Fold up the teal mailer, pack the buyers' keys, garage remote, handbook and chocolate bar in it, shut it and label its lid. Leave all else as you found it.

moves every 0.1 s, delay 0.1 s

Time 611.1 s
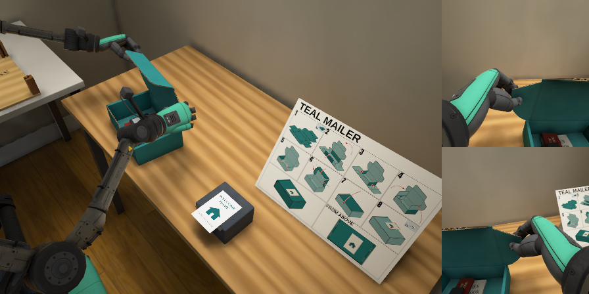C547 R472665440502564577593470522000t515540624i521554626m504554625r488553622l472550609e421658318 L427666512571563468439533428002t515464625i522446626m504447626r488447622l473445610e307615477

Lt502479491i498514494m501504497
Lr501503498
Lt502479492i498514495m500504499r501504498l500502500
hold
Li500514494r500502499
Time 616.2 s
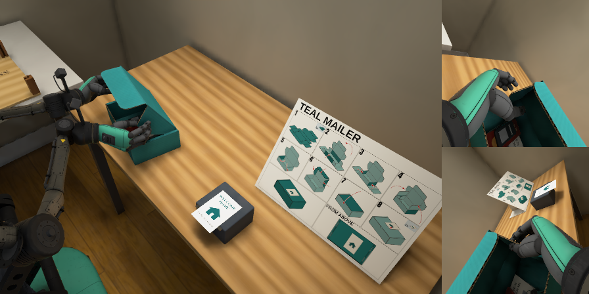C547 R444676437566520572572508431000t515540624i521553625m504554625r488554620l472550609e399669338 L413678488595521524526492404056t515488624i522417625m504418625r488415620l472418610e292671437

Lt500504500r499497501l501497500
Ll500497499
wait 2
Rr500499499
L499499499500499500500
L495497497501496501500e501505491
L490495494501493503500e501509483
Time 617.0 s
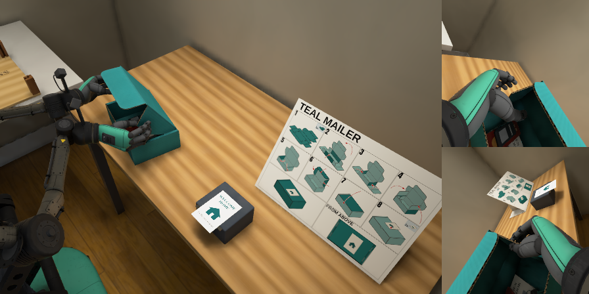C547 R444676437566520572572508431000t515540624i521553625m504554625r488554620l472550609e399669338 L412677488594521526528492404069t515495624i521412626m504411625r487411622l473410609e292672436

L483492492502489505500e501510477
Rr500499500 L479489495504490508500e496505486
L477487505506498513500
L480487517507508517500
R499502502500499500500 L488485527507517519500
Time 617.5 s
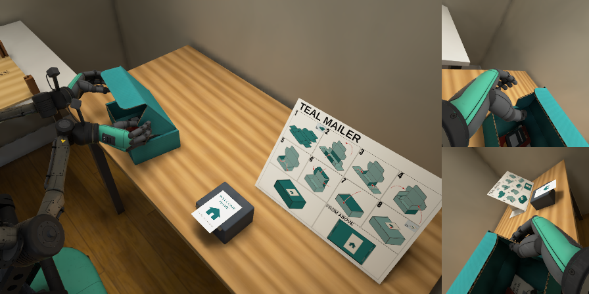C547 R444676437566520572572508431000t515540624i521553625m504555625r488555620l472550609e399669338 L403673487588532536537503407069t515495624i521412626m504411625r487411622l473410609e290674431

L496483531506523521500
L503481531505526521500e480444562
L507480528505527521500e487436559
L508480524505527519500e493434550
L507479518506528518500e497437539
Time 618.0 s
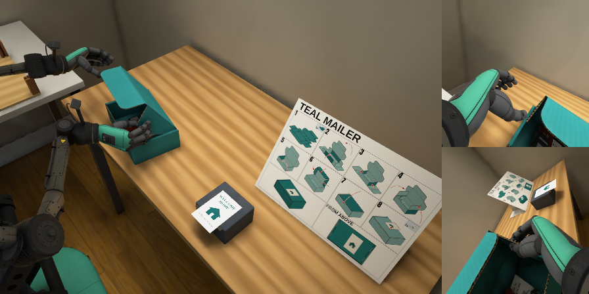C547 R444676437566520572572508431000t515540624i521553625m504555625r488555620l472550609e399669338 L403665500580560505493519402069t515495624i521412626m504411625r487411622l473410609e279652457

L505479508507529515500
Rt504521491m500496498 L504478500507530513500
L504479494508531511500
L504479493508531510500
R500502501 L505479491508531510500
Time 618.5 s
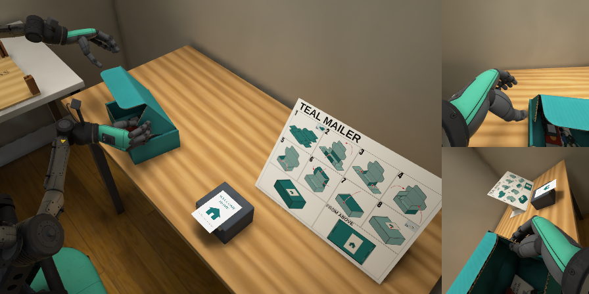C547 R444676437566520572572508431000t515540624i521553625m504554625r488555620l472550609e399669338 L405655501556580477437522425069t515495624i521412626m504411625r487411622l473410609e280625472

L507479487508531510500
L511481483508528511500
L516486477508522513500
L525492469508512517500
L532497461509503520500
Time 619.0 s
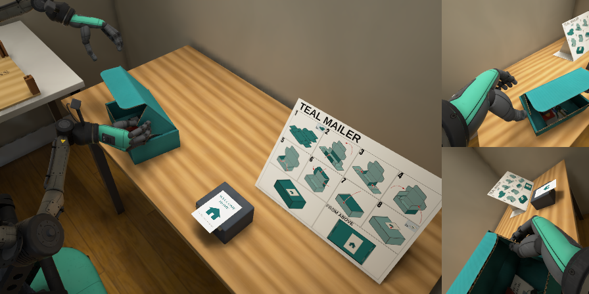C547 R444676437566520572572508431000t515540624i521553625m504554625r488555620l472550609e399669338 L410648490525592470409512460069t515495624i521412626m504411625r487411622l473410609e297626475

L539500455511497521500
L541502453511494521500
Rr499500500 L540502454511493520500
L535502460510493518500
L526501470508495513500
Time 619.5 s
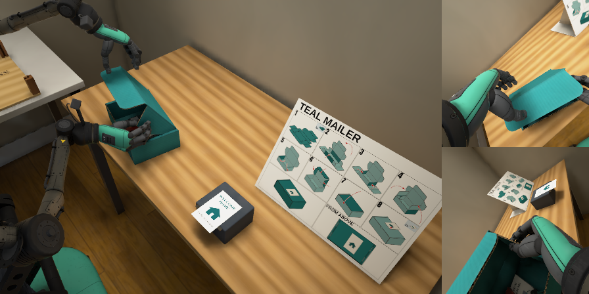C547 R444676437566520572572508431000t515540624i521553625m504554625r487555621l472550609e399669338 L428649469492599487413487452069t515495624i521412626m504411625r487411622l473410609e330623471

L516501481505497508500
L507501492
hold
L500500501500500500500
hold
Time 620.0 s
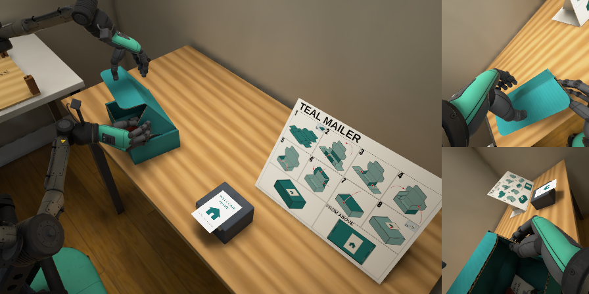C547 R444676437566520572572508431000t515540624i521553625m504555625r487555621l472550609e399669338 L432649464485599491416483449069t515495624i521412626m504411625r487411622l473410609e338621468

L500500500
L499503500499500501500
L498506501498500503500
L498512501497500506500
L497517501496500508500
L497520501495500509500
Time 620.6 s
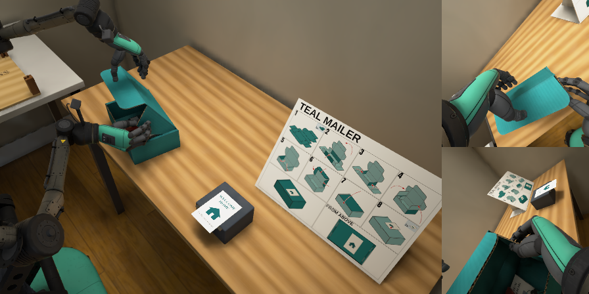C547 R444676437566520572572508431000t515540624i521553625m504555625r487555621l472550609e399669338 L431651464481598489416478450069t515495624i521412626m504411625r487411622l473410609e339622467

L496520501494501509500
L497517501495501507500
L498512501497500505500
L499506501
hold
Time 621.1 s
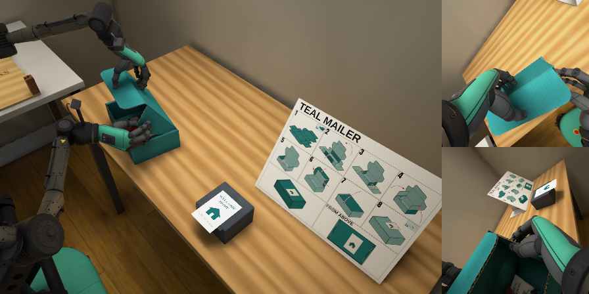C547 R444676437566520572572508431000t515540624i521553625m504554625r487555621l472550609e399669338 L429660464468593481420463452069t515495624i521412626m504411625r487411622l473410609e342623465

L499501500
hold
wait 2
Rt502518493i500490496
R499501501t501508498i500496499m500499500
R497501502t500499500i500501500m500501500r500501500
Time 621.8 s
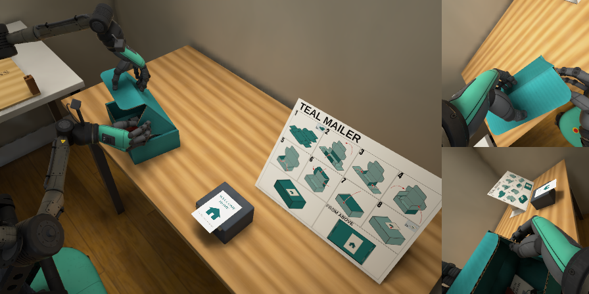C547 R444676437566520572572508431000t515540624i521553625m504554625r487555621l472550609e399669338 L429661464468593481420463452069t515495624i521412626m504411625r487411622l473410609e342624465

R494501502t500499500l500501500 Li499500499
R492500501499501501500t500498500i499502500m500502500r500502500l500503500
R489498498499504501500t500498500m500502500r500503500l500504500
R484494494497509500500t500495499i499503499m500504499r500505500l500506500e492500512 Lt500499500
R481491490495512500500t500490499i500511499m500510499r500510501l500513500e489500514 Li501500501e500496501
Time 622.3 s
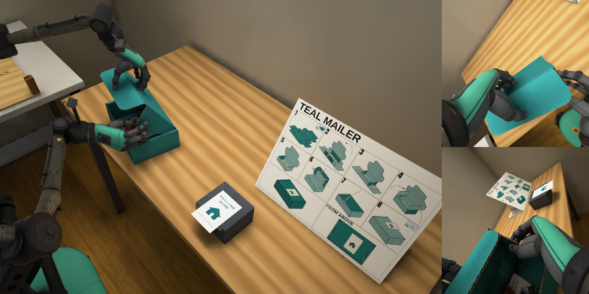C547 R441676437568521570570508429006t515537625i520557626m504558625r487558621l472553609e398669339 L429661464468593481420463452069t515496624i520412625m504411625r487411622l473410609e342624465

R484490483492509501500t500487500i500517499m501514499r500511501l500517500e489504504
R492490475488504501500i501514498m501513500r500509501l500514500e492508488 L500499501500500500500
R505492465483496502500i501505500m500504501l500509500
R514492460480488503500i501498500
R519494459479483504500i500497501r501500500e519504443
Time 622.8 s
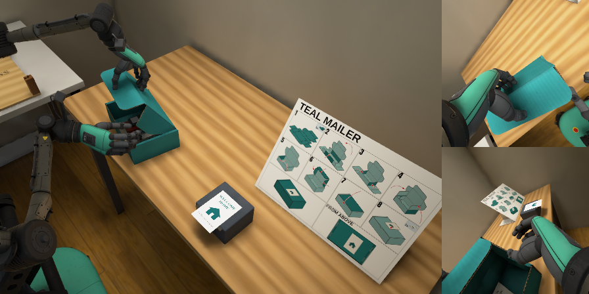C547 R438672422569539561568492427033t515524624i521572625m504571625r487570622l472572609e397672331 L429661464467593481420462452069t515495624i521411626m504411625r487411622l473410609e342623465

R518494462481483503500e514501445 L500500499
R513495470485487502500m500499500 Li499500500
R509495480489491501500
R504498491 Lt501499500
R502499497
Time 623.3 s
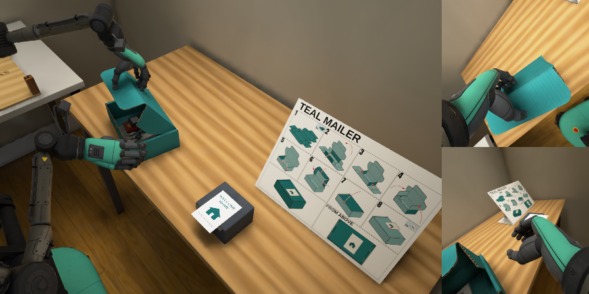C547 R443670409554557562582480447031t515524624i521570625m504570625r488570622l472573609e403671312 L429661464468593481420462452069t515495624i521411626m504411625r487411622l473410609e342623465

hold
hold
R500500500500500500500 L499501499501500498500t500494500i500499500m500506500r500505500l500504500
L498503499503500495500t500488500m500511500r500511500l500510500
L497505498505500491500t500488500m500501500r500512500l499510500
L495506497507500488500t500499500r500502500l499501499
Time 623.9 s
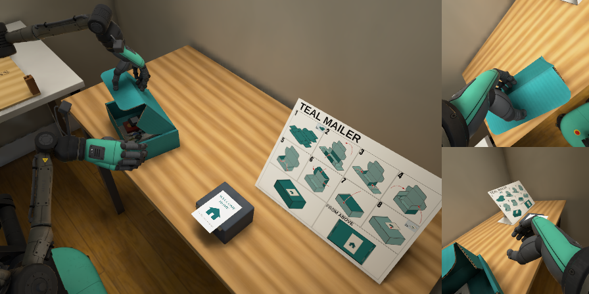C547 R443670409554557562582480447031t515524624i521570625m504570625r488570622l472573609e403671312 L429661464470594483419466452065t515491624i520410626m503413625r487416622l473415610e340624466

L494507497508500486500t500499500i500502500m501499500r500496500l499494499
L493509497509500485500t501495500i500506500m501503500r500498500l500496500
L493510496509500484500r500501500
L494510496509500484500t500494500m500504500r500501500l500502500
L494511496509500484500t500495500i500503500m500504500r500501500l500503500
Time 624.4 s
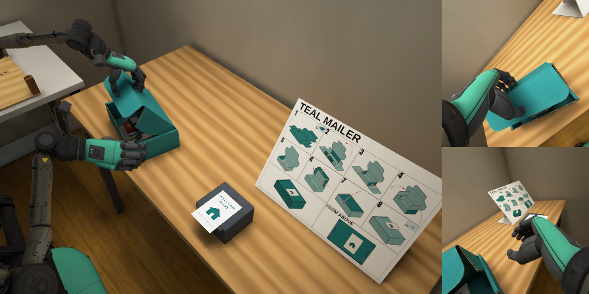C547 R443670409554557562582480447031t515524624i521570625m504570625r488570622l472573609e403671312 L427665463497600499414497449055t515485624i520415626m504415625r487418622l473416610e324630471

L494511496509500484500t500495500i500503500m500504500r500501500
L494512496509500484500i500504500m500504500l500502500
L493513496509500484500t501495499m500504499l500503500
L492516495509500484500t501495499i500504499m500505499r500501500
L491518495510500484500t501495499l500503500
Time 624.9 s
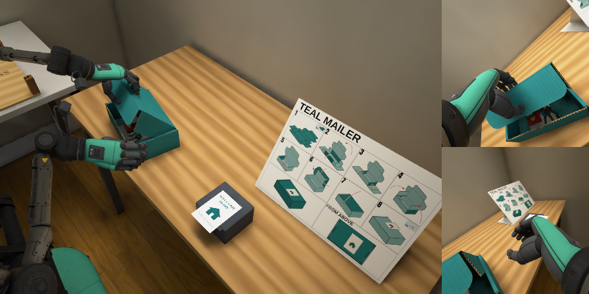C547 R443670409554556562582480447031t515524624i521570625m504570625r488570622l472573609e403671312 L425669462521597513417525451048t515481624i520418626m504419625r487419622l473420609e313635471

L491519495510500484500i500503500e477513495
L491520494509500484500r500501500
L491521494508500484500
L491522495508500485500
L492522496508500486500
